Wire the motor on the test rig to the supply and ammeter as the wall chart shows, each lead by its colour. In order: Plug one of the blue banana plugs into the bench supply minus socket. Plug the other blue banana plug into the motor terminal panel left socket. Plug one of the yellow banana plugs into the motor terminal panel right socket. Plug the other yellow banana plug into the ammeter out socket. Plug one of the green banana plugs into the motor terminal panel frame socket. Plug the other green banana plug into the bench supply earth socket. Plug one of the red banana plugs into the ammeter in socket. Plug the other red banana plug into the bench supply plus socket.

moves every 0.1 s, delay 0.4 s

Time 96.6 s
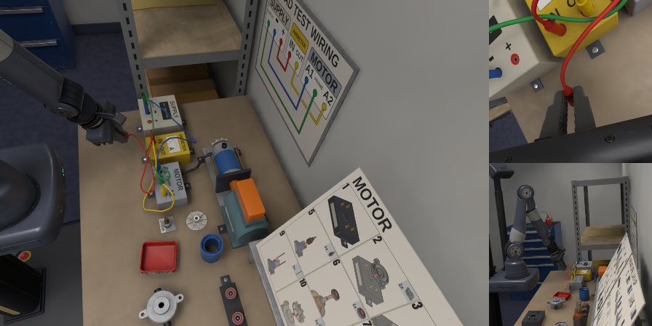C554 R434672393537588532514528405011e393542353

R509485515497500478500
R514486513496503478500
R518487511496505480500
R520492507496507484500
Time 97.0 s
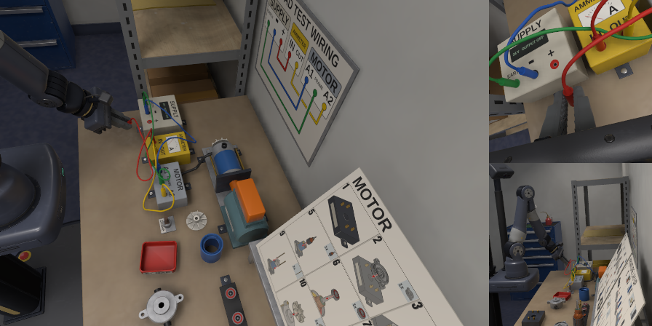C554 R436667401560573532527519406011e389543361

R520497503497507489500
R514500501498505494500
R508501500499503497500
hold
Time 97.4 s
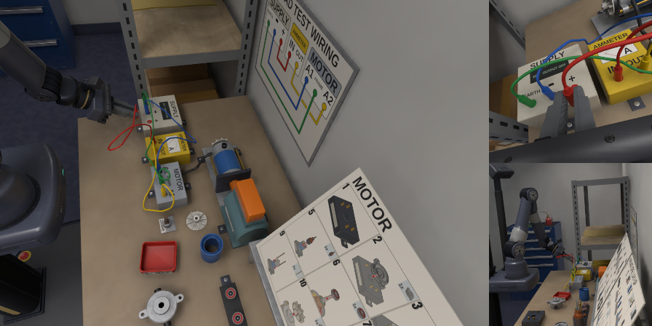C554 R443661406581554524526504403011e389549373

hold
hold
hold
hold
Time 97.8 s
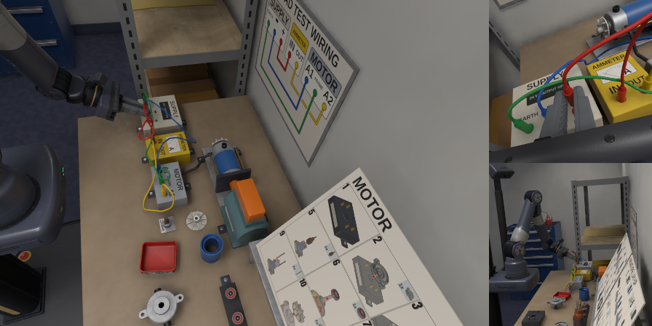C554 R448661407587547516519499402011e391551378

R501499498
hold
hold
R500500499
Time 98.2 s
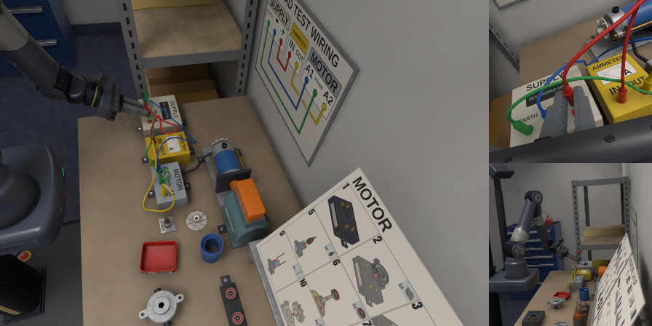C554 R448661407586547516519499402011e391551378

hold
hold
hold
hold
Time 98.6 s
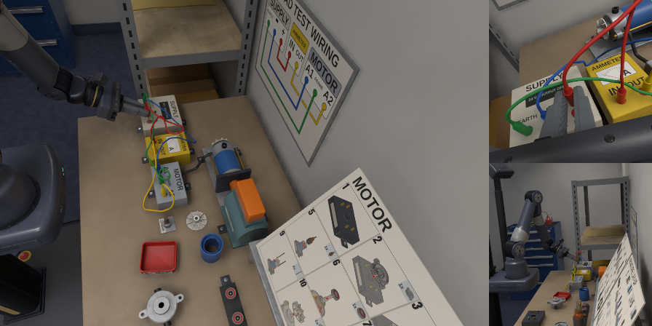C554 R448661407586548516519499402011e391551378

hold
hold
hold
hold
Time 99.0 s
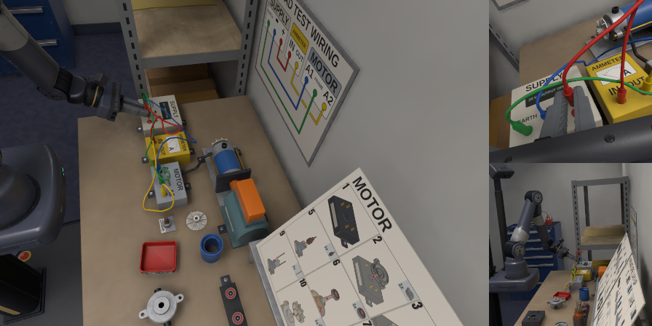C554 R448661407586548516519499402011e391551378

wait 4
R500501499
R499503500
R499505500
R500505500
R500505500
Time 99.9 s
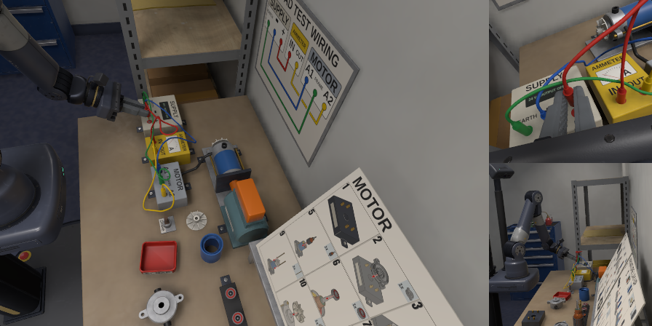C554 R448661407586548516519499402011e391552378

R500505499
R500504499
R500504499
R500505499
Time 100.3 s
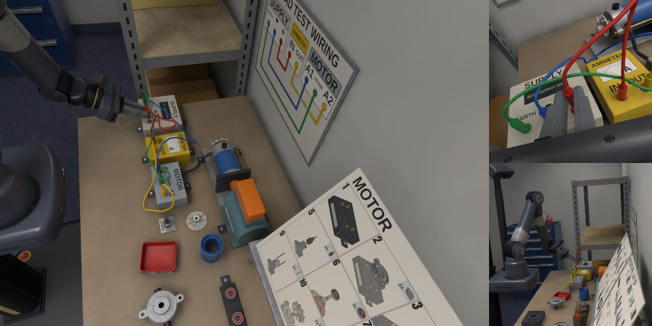C554 R448663407586547516519499402011e392553381

R501506499
R501506499500500500500
R500506499
R500506499
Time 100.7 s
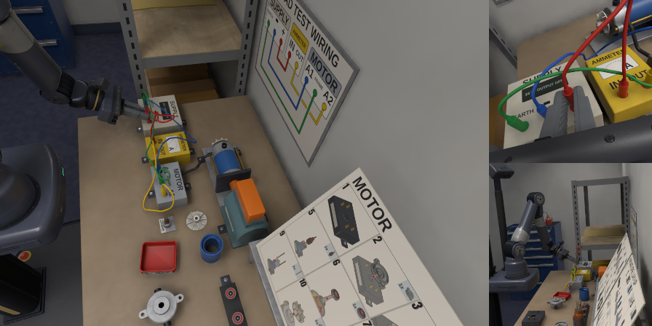C554 R448666407587547516519499402011e392555383

R501508499
R501509499
R501511499
hold
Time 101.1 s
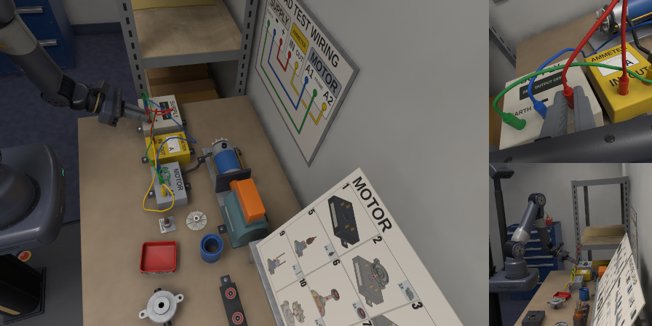C554 R448667407587546517519499402011e393557386

hold
hold
hold
hold
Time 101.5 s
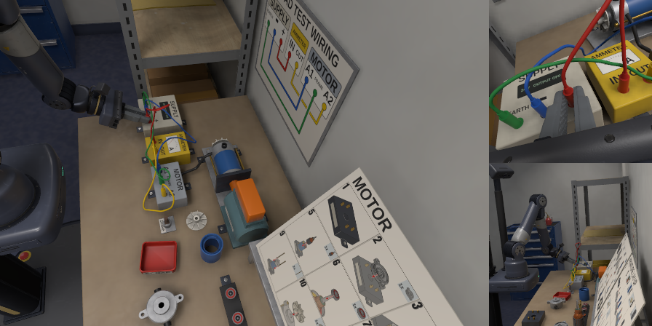C554 R448669407588545517519500402011e393558387

hold
hold
hold
hold
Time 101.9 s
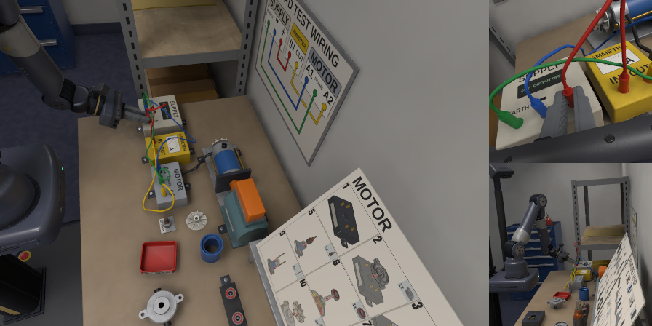C554 R448669407588545517519500402011e393558387

hold
hold
hold
hold
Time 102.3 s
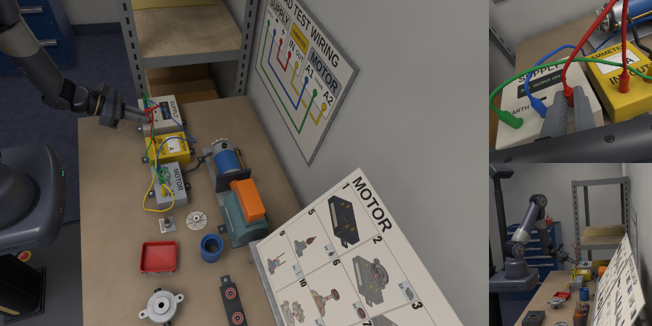C554 R448669407588545517519500402011e393558387

hold
hold
hold
hold
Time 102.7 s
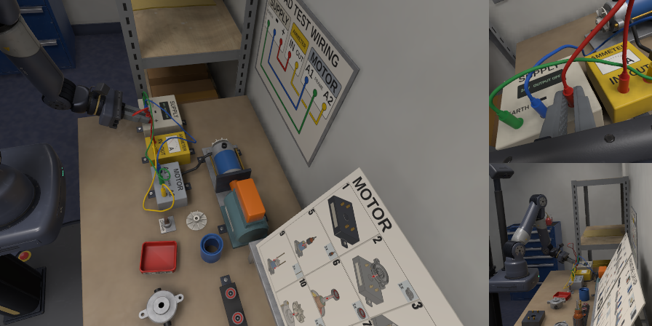C554 R448669407588545517519500402011e393558387

hold
hold
hold
hold
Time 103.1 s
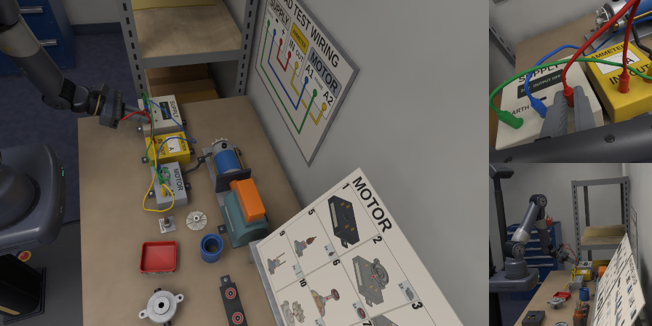C554 R448669407588545517519500402011e393558387

hold
R500503499499500502510
R500499499499500502509
hold
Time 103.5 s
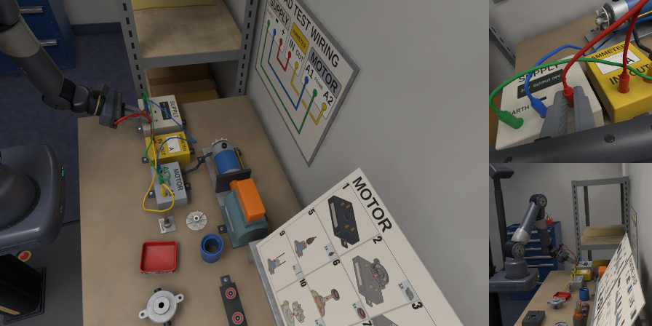C554 R448669407588545517519500402011e393558387

R500497499
R498497499
R494495498500500501503
R483488495
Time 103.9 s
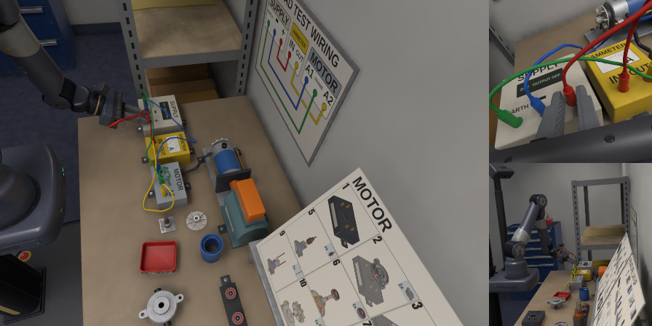C554 R448669407587546516519499402020e393558386

R472481493500500500513
R468481494
R468483495500500500515
R465484499
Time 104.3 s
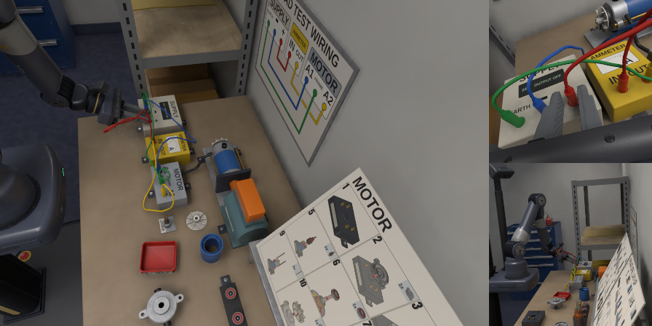C554 R446667407587547516519499402023e390554383

R463486502500500500506
R473490502
R490496500
R498499500
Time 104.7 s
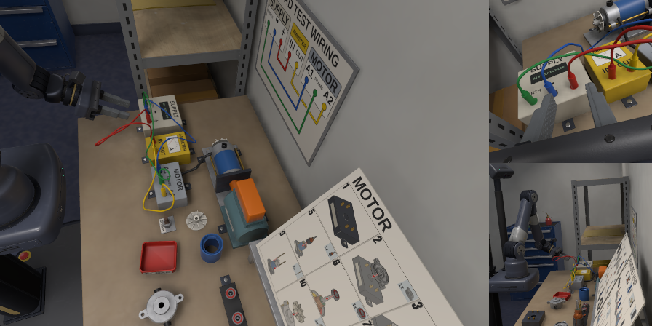C554 R432659405587547516519499402047e378548375

hold
hold
hold
hold
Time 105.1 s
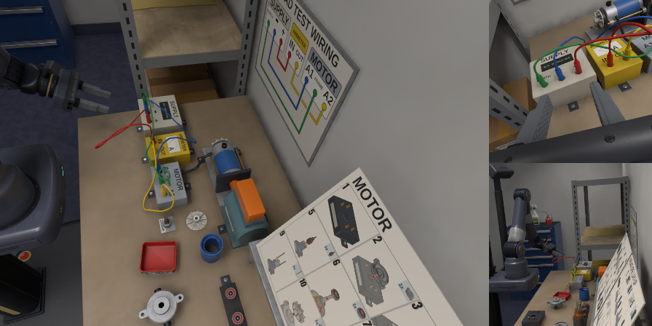C554 R422655406587547516519499402050e373547372

hold
hold
hold
hold
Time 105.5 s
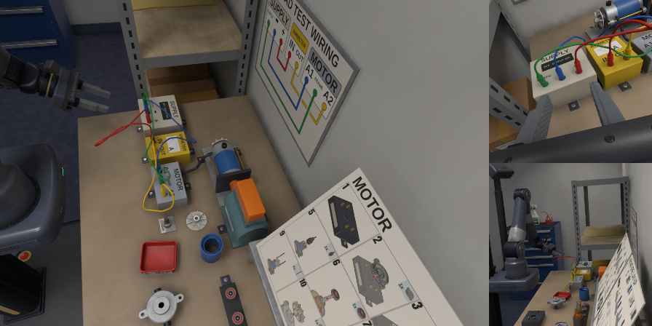C554 R422655407587547516519499402050e373547372

hold
hold
hold
hold
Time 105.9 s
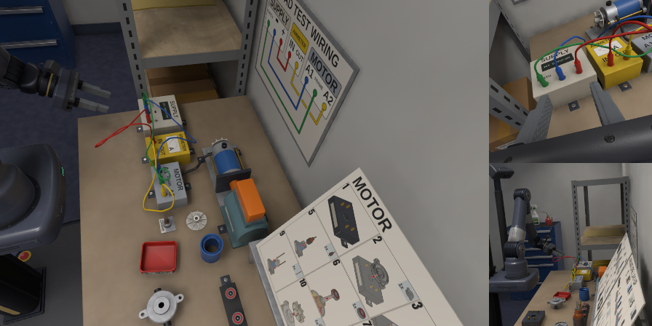C554 R422655407587547516519499402050e373547372

hold
hold
hold
hold
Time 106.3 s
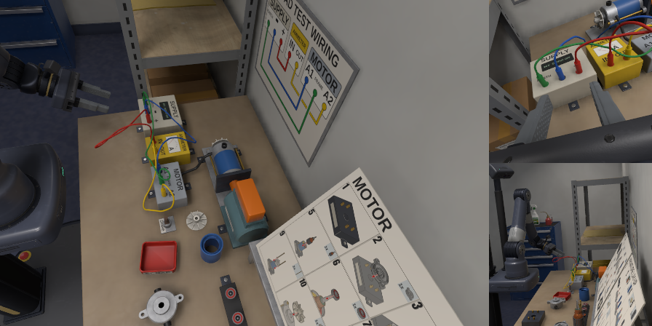C554 R422655407587547516519499402050e373547372

hold
hold
hold
hold
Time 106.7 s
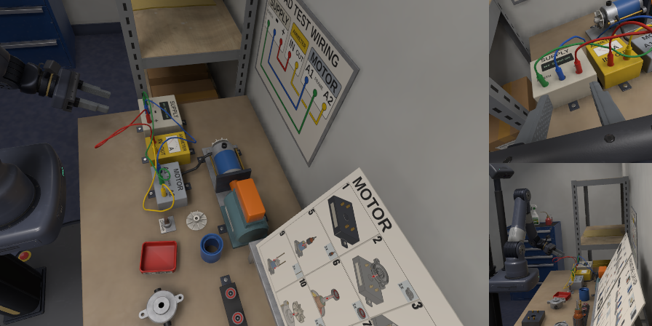C554 R422655407587547516519499402050e373547372

done
